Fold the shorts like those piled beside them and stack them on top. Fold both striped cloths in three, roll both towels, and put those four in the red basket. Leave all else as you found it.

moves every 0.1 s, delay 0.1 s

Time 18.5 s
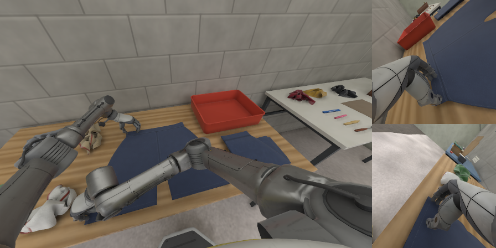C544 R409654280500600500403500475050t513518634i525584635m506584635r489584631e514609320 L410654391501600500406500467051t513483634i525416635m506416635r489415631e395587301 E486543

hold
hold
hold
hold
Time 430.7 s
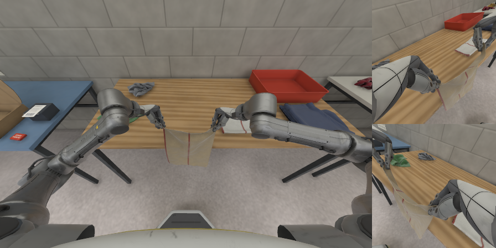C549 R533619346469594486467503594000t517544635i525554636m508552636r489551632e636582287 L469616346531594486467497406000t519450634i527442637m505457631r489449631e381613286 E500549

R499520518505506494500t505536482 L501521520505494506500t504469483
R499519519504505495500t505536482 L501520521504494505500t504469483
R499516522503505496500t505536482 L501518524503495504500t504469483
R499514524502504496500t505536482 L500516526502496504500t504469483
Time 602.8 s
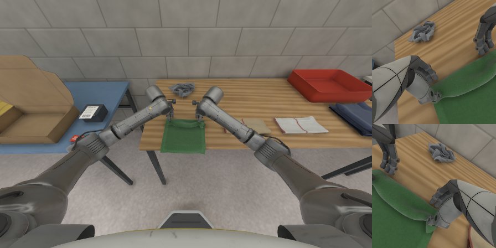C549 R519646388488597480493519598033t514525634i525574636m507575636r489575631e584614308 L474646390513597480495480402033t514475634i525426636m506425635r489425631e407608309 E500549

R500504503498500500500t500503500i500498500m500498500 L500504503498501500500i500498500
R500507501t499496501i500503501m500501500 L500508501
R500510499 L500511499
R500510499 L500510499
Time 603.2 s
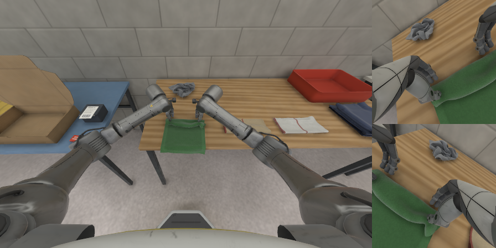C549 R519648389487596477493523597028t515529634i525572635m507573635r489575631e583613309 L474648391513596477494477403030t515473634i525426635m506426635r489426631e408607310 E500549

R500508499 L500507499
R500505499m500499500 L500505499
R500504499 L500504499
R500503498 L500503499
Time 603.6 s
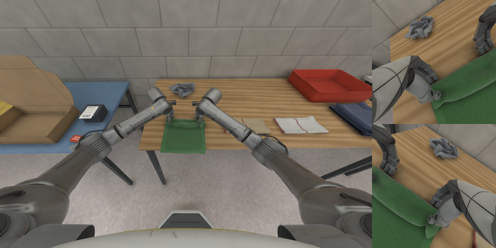C549 R519651390487596477493522597031t515527634i524574636m506574635r489575631e582614308 L474652391513596477494477403031t515473634i525426635m506426635r489426631e409609310 E500549

R501502499
R501500499
hold
hold
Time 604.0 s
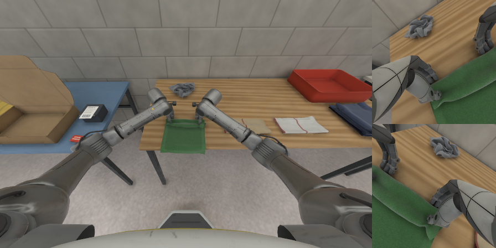C549 R519653389487596477493522597030t515527634i524574636m506574635r489575631e582615308 L474653391513596477494478403031t515473634i525426635m506426635r489426631e409609310 E500549

R500500498499500500500t501504500i500496500m500497500r500497500 L500501498499500500500t501496500i500503500m500503500r500504500
R500501498498500500500t501505500i500494500m500496500r500495500 L500502497498500500500t501495500i500505500m500505500r500505500
R500501498498499500500t501505500m500495500r500495500 L500501497497500500500t501495500i500505500m500505500r500505500
R500500498497499500500t501504500i500494500m500495500r500495500 L500500498497500500500t501495500i500505500m500505500r500505500
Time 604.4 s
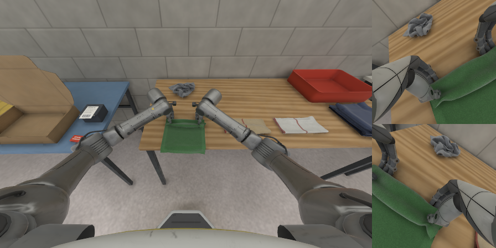C549 R519653389487596475493524597024t515530634i524570636m506571635r489571631e582615308 L474653391513596475494476403024t515470634i525429635m506430635r489430631e409609310 E500549

R500499498496499500500t501505500i500494500m500495500r500495500 L501499498497500500500t501495500i500505500m500505500r500505500
R500499498496500500500t501505500i500494500m500495500r500495500 L501499498496501500500t501495500i500505500m500505500r500505500
R500499498497500500500t501505500i500493499m500495500r500495500 L500499498496501500500t501494500i500506500m500505500r500505500
R500499498497500499500t501506500i500493500m500495500r500495500 L500500498496501500500t501493500i500506500m500506500r500505500
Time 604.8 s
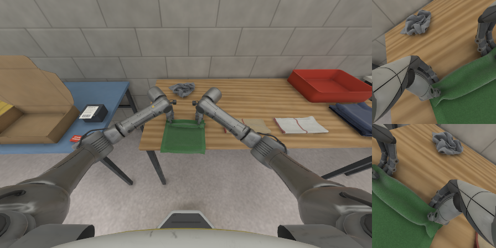C549 R519653388488595470492529595014t516534635i525564636m506565635r489565631e581613309 L474653390513594470493470405016t516467635i525435636m507435636r489436631e410608311 E500549

R500499497497499499500t501506500i500494500m500495500r500495500 L500500498497500501500t501493499i500507499m500506499r500505500
R500500497497499500500t501507500i500494500m500495500r500495500 L500499498497500501500t501496499i500507499m500507499r500506500
R500500498t501508499i500493499m500495500r500495500 L500499498498500500500i499507499m500507499r500506500
R500500499499500500500t502509499i500493498m500494500r500495500 Li499507500m500507499r500506500
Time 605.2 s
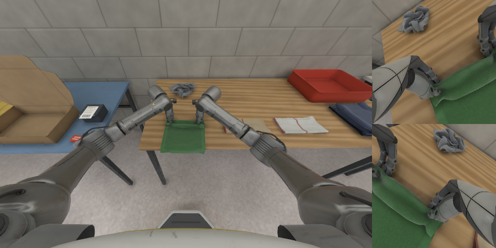C549 R519653388488593466491533594006t516537636i525557637m506560636r489559631e580612310 L474653390512593465493466406011t516466635i526440636m507439636r489442632e411606312 E500549

Rt501505498i500496498m500494499r500494500 Li499507499m500508499r500505500
Rt501505498m500493499r500494500 Lt501495499i500507499m500503499
Rt502516496i498494498m500496498 Lt502480494i498509496m499507496
Rt504530490i497488495m499494496 Lt504466488i496516493m499510494
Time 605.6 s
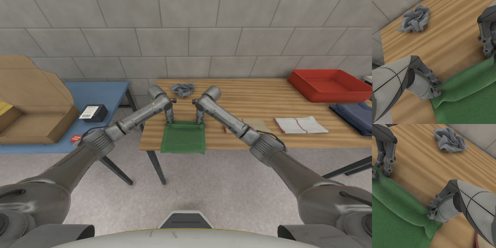C549 R519653388488593466491534594004t516534636i525553635m507555637r489553632e580612311 L474653390512593465493466406009t515468636i526445636m507442637r489448632e411606313 E500549

Rt506542483i495482492m499491494 Lt506457481i494520490m499514493
Rt506544480i493479490m499488493 Lt506458482
Rt506543480 Lt505459482
Rt506543480 Lt505460482m496514493
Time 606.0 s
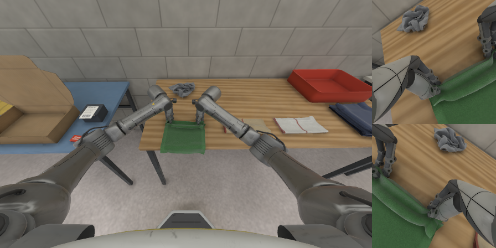C549 R519653388488593466491534594001t516538636i526553635m507557636r489552632e580612311 L474653390512593465493466406004t516464635i526446636m510442637r489448632e411606313 E500549

R500499499t506543480 L500499499501500500500t505460482
R501497498505501500500t506543480 L499497498505500500500t505460482i493521490
R501494497510501500500t506543480 L498495496509499500500t505460482
R502493495512501501500t506542480e513508489 L498493495512498500500t505461482
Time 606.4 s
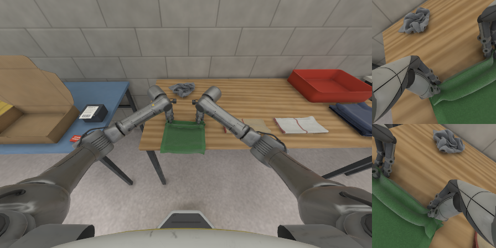C549 R519652388488595470492530595001t516538636i526553635m507557636r489552632e581613310 L474652389512594469493470405004t516463635i527445636m505441637r489448632e411607312 E500549

R502492495512501501500t506542480 L498492495513498499500t505461482
R502492495512502501500t506542480 L499492495513499499500t505461482m501515492
R502492496512502500500t506542480 L499493495512498500500t505461482
R501494494514502500500t506542480 L498495494513498500500t505461482
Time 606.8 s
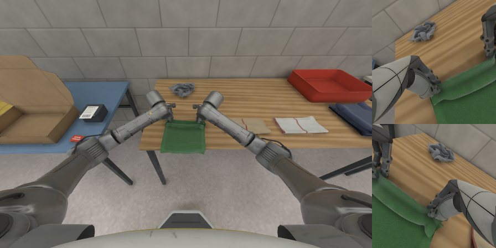C549 R520649387487598486494513599001t516538636i527554636m507557636r489551632e586617305 L473649389514598487495487401003t516462635i527444636m507441637r489448632e406611306 E500549

R501495493515502501500t506542480 L498495493515498500500t505461482i492523489m497517492
R501495492516502501500t506542480 L499495491517498500500t505461482e490514480
R502495492517502501500t506541480 L499494491517498499500t505462482
R502495491517502501500t506541480 L499495491516498499500t505462482
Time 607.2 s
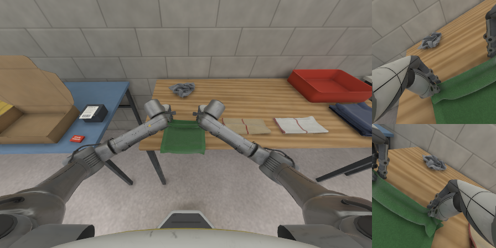C549 R520647386486599508497491600001t516539636i527554636m507558637r489551632e589622297 L473647387514599508499509400003t517461635i527443637m507440638r489448632e402617299 E500549

R501496491516502501500t506541480 L499495491516498499500t505462482
R501496492516503500500t506541480 L499495492517498500500t505462482
R501496492517503500500t505541480 L499496492517497500500t505462482
R501497492517502501500t505541480e501515475 L499497491517497499500t505462482
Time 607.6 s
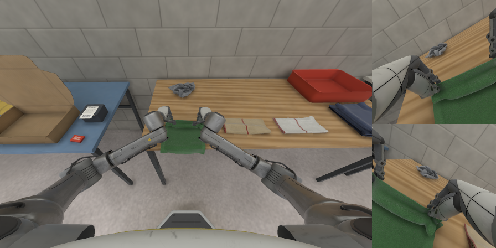C549 R520645383486594531500469595001t517540636i527555636m507558637r489551632e591629288 L473645385514594531502531405003t517460635i527443637m507439639r489448632e400624290 E500549

R501499491517502501500t505540480e500515474 L500498490517498499500t505463482
R501500490517503501500t505540480e497515472 L499499489517498500500t505463482
R501500490517503501500t505540480e494516471 L499500489518497500500t505463482
R501500491518502500500t505540480e493515471 L499500490518497499500t505463482
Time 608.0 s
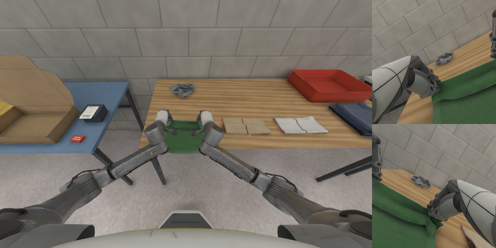C549 R520644381486584553504447585000t517540635i527555636m507559637r489551632e590636277 L473644382513584553505552415003t517460635i527442637m507439639r489448632e401631279 E500549

R502500491518502500500t505540480e492515472 L499500490517498499500t505463482
R502500491517503501500t505540481e491513474 L499500490517498500500t505463482e506512476
R501501492516503501500t505539481 L499501490517498500500t505464482e506510479
R500501494511501500500t505539481 L499501494511498500500t505464482
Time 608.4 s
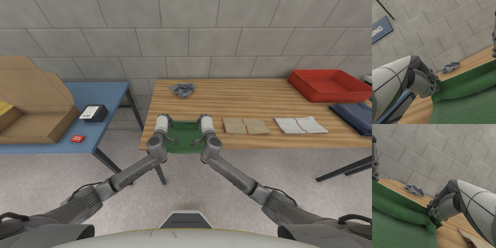C549 R520643378487569572507429570000t517541635i527555636m507559637r489551632e587642266 L473644379511569571508571430003t517459634i528442637m507438639r489448632e404638268 E500549

R501501498505500500500t505539481 Lt505464482
R502500500t505539481 L499500500501500499500t505464482
Rt505539481 L499500500t505464482
Rt505539481 Lt505464482
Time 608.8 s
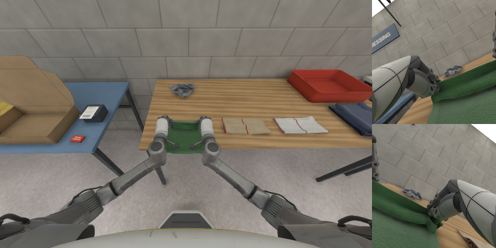C549 R520644378487564576508424565000t517541635i527555636m507559637r489551632e586643262 L473644378511564576509575435003t517459634i528441637m507438639r489448632e405640265 E500549

Rt505539481 L499499499501500500500t505464482
R502500497503501500500t505539481 L499500497503499500500t505464482
R502501494506501500500t505539481 L499501494506499500500t505464482
R502502493508502500500t505539481 L499501492508499500500t505464482
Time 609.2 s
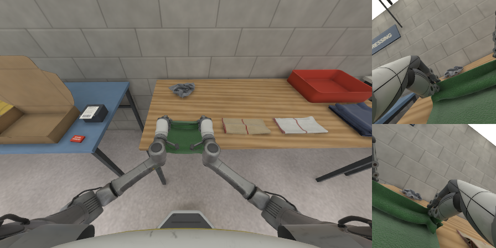C549 R520644377488562578508422563000t517541635i527555636m507559637r489551632e586643261 L473644377511562578509577437003t517459634i528441637m507438639r489448632e405640264 E500549

R501502493509502500500t505539481 L499502492509499500500t505464482
R501502493509501501500t505539481 L499503493508498500500t504464482
R501502493508501501500t505539481 L499502493508499500500t504465482
R502502492t505539481 L499501492505499500500t504465483
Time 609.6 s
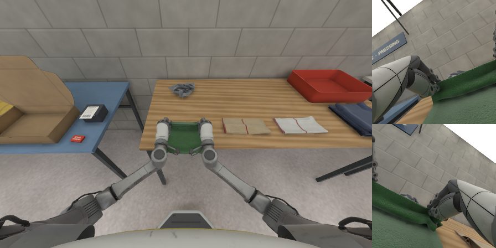C549 R520644374489552585509416553000t517541635i527555636m507559637r489551632e586644258 L473645375509553584510584447003t517458634i528441637m507438640r489448632e406641261 E500549

R502501491t505539481 L499501491t504465483
R501501491t505539481 L499501491t504465483
R501501491t505539481 L499501491t504465483
R502501492t505539481 L499501491t504465483
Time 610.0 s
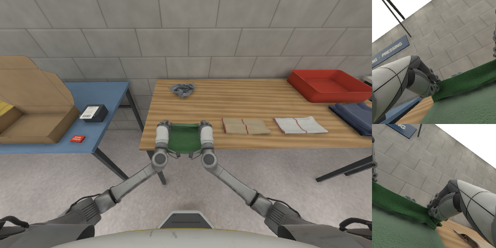C549 R520645371489550586510414551000t517541635i527555636m507559637r489551632e587644256 L473645371509550586510585449003t517458634i528441637m507438640r489448632e405641259 E500549

R502501492t505539481 L499501492t504465483
Rt505539481 L499500495t504465483
R501500498t505539481 Lt504465483
Rt505539481 Lt504465483
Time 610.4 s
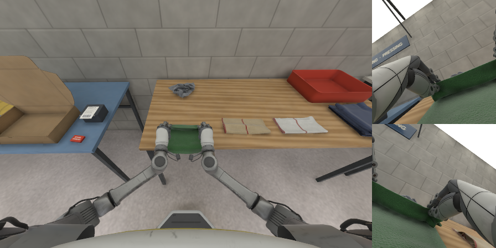C549 R520646368489550586510414551000t517541635i527555636m507559637r489551632e588645254 L473646369509550586510585449003t517458634i528441637m507438640r489448632e405642257 E500549

Rt505539481 Lt504465483
Rt505539481 L499500499t504465483
R501501497498500500500t505539481 L499501497498500500500t504465483
R501503495496499500500t505539481 L499502495496501500500t504465483
R501503493494499499500t505539481 L499503494494501500500t504465483
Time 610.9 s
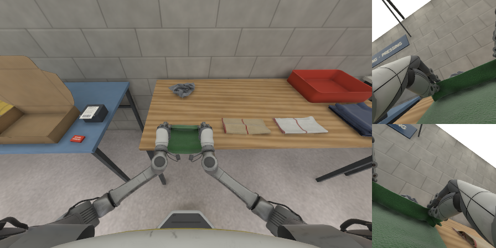C549 R520646368488551585510415552000t517541635i527555636m507559637r489551632e588645253 L473646368509552585510584447003t517458634i528441637m507438640r489448632e405642256 E500549

R501503493494500499500t505539481 L499503493494501500500t504465483
R501503494493500500500t505539481 L499503494493500500500t504465483
R501504495491499500500t505539481 L499503494491500500500t504465483
R502504494490499499500t505539481 L500503494491501500500t504464482
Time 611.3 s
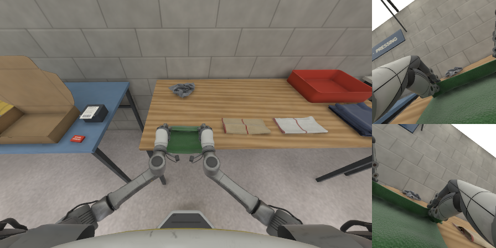C549 R520648365488559580508421560000t517541635i527555636m507559637r489551632e587645250 L473648366510560579510579439003t517459634i528441637m507438640r489448632e404642253 E500549

R501503494491499499500t505539481 L500503494491501500500t505464482
R500502496494500500500t505539481e496502496 L500502496494501500500t505464482
Rt505539481e496502498 Lt505464482
R501499499t505539481 Lt505464482
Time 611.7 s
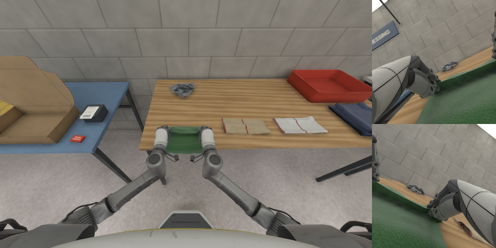C549 R520650363487567573507428569000t517541635i527555636m507559637r489551632e586646248 L473650364512568573509572431003t517459634i528442637m507438639r489448632e404643252 E500549

Rt505539481 L499499499t505464482
Rt505539481 Lt504465483
R500498500t503528488i495486494m499492495r500505500 L501497499t503475489i494517493m499512492r500495500
R499497501t500506496i498504500m499504498r500510500 L502496500t500495497i497500498m499500495r500485501
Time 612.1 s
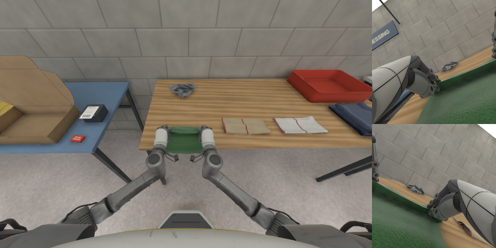C549 R520650363487567573507428569000t517541635i527555636m507559637r489551632e586646248 L473650364512568572508572431003t517459634i528441637m507438639r489448632e404643252 E500549

R499497501499500500500t498491499i498514500m499512499r500522502 L501496501t498510500i498489499m499489499r500483500
R499497501t498488499i498516500m500512498r500516501 L500496502t498512500i499487499m499490498r500489499
R500497501t498486500i498516499m500510499r500510499 L500496502t498513501i499488498m500492498r500492499
R500497502t499494500i499506499m500503500 L500497501t499506500i499494499m500498498
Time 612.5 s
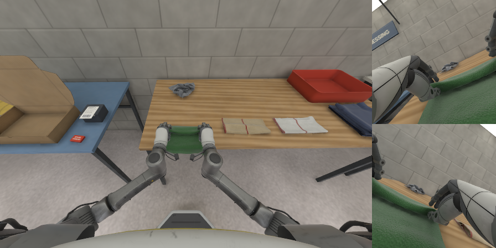C549 R520649364487568572507428569021t516532634i525569636m506571635r489571633e585646249 L474648365512568572509572431023t515468634i525430636m506428637r489432631e405643253 E500549

R500497502t500499500i500500499 L500497501t500501500i500500499m500501499
R500497500 L500497500i500502500
R500497495m500499500 L500497495
R500498489 L500498489499500500500t500499500
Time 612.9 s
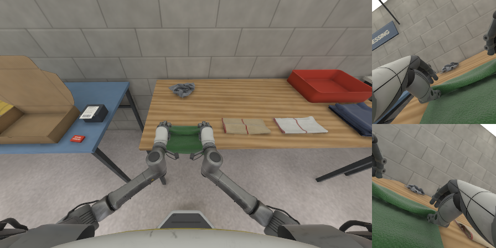C549 R520648365487568572507428569027t515529634i525572635m506572636r489572631e585646250 L474648365512568573509572431027t515471634i525428635m506428635r489428631e405643253 E500549

R500498486499499500500 L500498486498500500500
R500496488496499500500 L500496488496500500500
R501490493492499499500 L500490494492501501500
R500484499488499499500 L500485500487502501500e494494520
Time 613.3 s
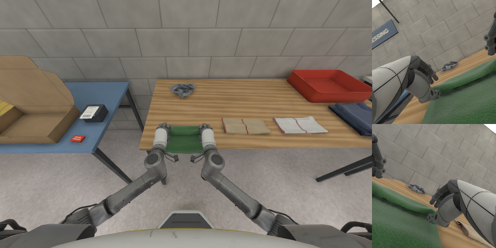C549 R520647360487571569507431572026t515529634i525572635m506572636r489572631e586646247 L473647361512571569508569428026t515470634i525428635m506428635r489428631e404643251 E500549

R500481506485498499500 L500480505485502500500e494490532
R500481509484498499500 L501481508485502500500e496489535
R500486506489498499500 L501487506490502501500e499492525
hold
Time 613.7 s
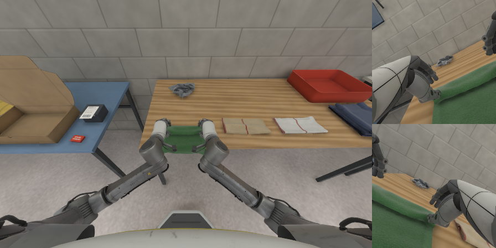C549 R520641362486583553504447585026t515529634i525572635m506572636r489572631e587644257 L474640362514583553506553416026t515470634i525428635m506428635r489428631e402640261 E500549

L500497498
hold
hold
hold
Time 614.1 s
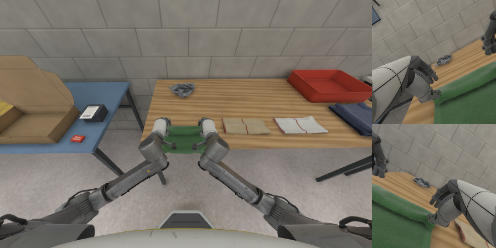C549 R520640362486584552503448585026t515529634i525572635m506572636r489572631e588643260 L474639362513584552505552415026t515470634i525428635m506428635r489428631e402639264 E500549

R500500500 L500500500
R500500500 L500500500
hold
hold
hold
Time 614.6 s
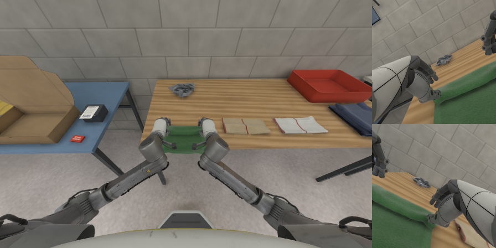C549 R520640362486584552503448585026t515529634i525572635m506572636r489572631e587643260 L474640362513584552505552415026t515470634i525428635m506428635r489428631e402639263 E500549

R499500505493499500500t500498500i500502500m500503500r500503500 L501500505493501500500t500503500i500497500m500497500r500497500
R498501511487498500500 L502501511486502500500
R498501514484498499500r500502500 L502502514483502500500r500498500
R500502513483498499500t500499500e499487536 L500502514483502501500
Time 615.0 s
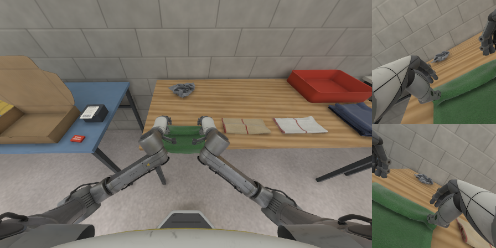C549 R519641365485590541502458591030t515528634i525574635m506574636r489575631e587642265 L474641365514590541503541409031t515473634i525426635m506426635r489425631e402637269 E500549

R500501512483497499500e500485536 L500501512483502501500
R500501512484497499500e498485533 L500501512483502501500
R500502512484498499500e495485531 L500502512484502501500
R500502512483498499500 L500503512484503501500
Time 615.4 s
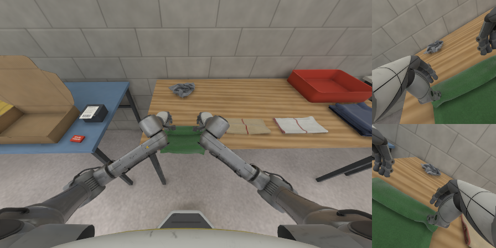C549 R519643369485597518498481598031t515527634i525574635m506575636r489575631e586636279 L474642370514597518500518402032t515473634i525425635m506426635r489425631e404631281 E500549

R500502512483498499500 L500503512484503500500
R500502512484498499500 L500503512484502500500
R500503511484498500500 L499503512484502501500
R500503511484497500500 L500503512483502501500
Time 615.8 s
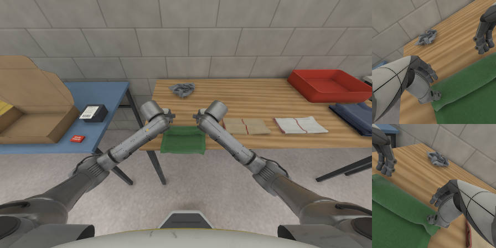C549 R519645373487599494495505600031t515527634i525574635m506575636r489575631e583630290 L474645374514599494497495400032t515473634i525425635m506426635r489425631e406625292 E500549

R500504511484498499500 L500504512483502501500
R500504510485498499500 L500504510485502500500
R500506506491499499500 L500506506491501500500
R501508502497499500500 L500508501
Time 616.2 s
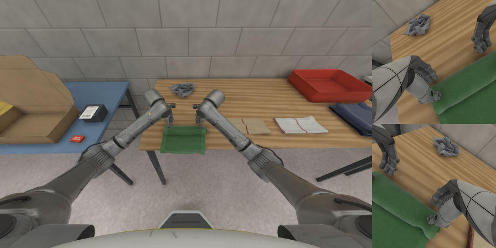C549 R519647377488595472492528596031t515527634i525574635m506575636r489575631e579624300 L474646377513595471494472404032t515473634i525425635m506426635r489425631e411619302 E500549

R501509499500500500500 L500510499e499500499
R501510498 L500509498
R500508499 L500508499
R500506499 L500506500
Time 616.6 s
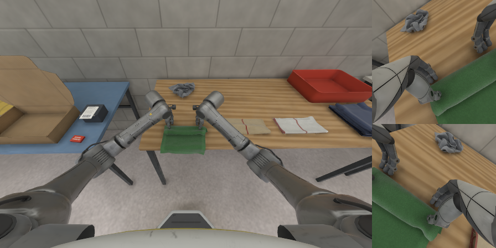C549 R519651377488595470492529595031t515527634i525574635m506575636r489575631e578624300 L474651378513595470494471404032t515473634i525425635m506426635r489425631e411618302 E500549

R500503499 L500504499
R500503499 L500503498
hold
hold
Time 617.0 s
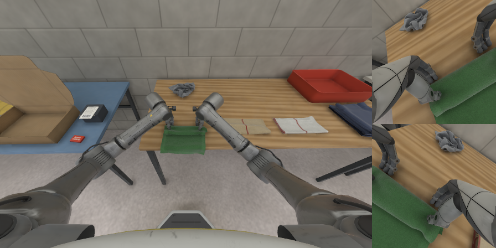C549 R519653377488595471492528596031t515527634i525574635m506575636r489575631e578624300 L474653378513595471494471404032t515473634i525425635m506426635r489425631e411619301 E500549

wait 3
R500499498
hold
Rt500500501
hold
hold
R500501498499500500500t500502500i500499500m500498500r500498500 L500500498499500500500t500498500m500501500r500502500
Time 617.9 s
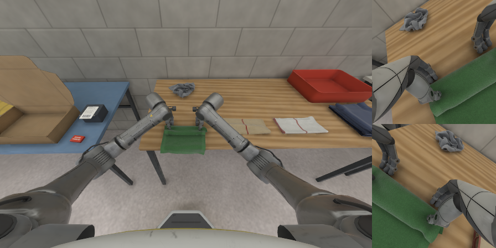C549 R519653377488595471492528596031t515527635i525574635m506575636r489575631e578625299 L474653378513595471494471404032t515473634i525425635m506426635r489425631e411619301 E500549

Rt501506500i500496501m500494500r500495500 L500501497t501495500i500504500m500504500r500505500
R500501497498499500500t501506500i500496501r500495500 L500501497498501500500r500505500
R500500497497499500500t501506500i500495500m500495500r500495500 L500500498497501500500t501496500m500504500r500505500
R500500498496500500500t501507499i500493499m500494499r500495500 L500500498t501496500i500504500m500504500r500505500
